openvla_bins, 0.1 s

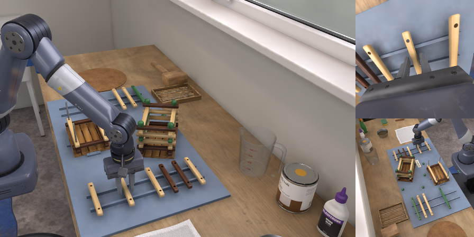R -162 217 1068, -2 85 53, -91 20 -36, 27. Base. Camera 794, 2 -85 -53

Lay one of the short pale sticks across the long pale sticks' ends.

128 128 128 128 128 128 62 128 128 128
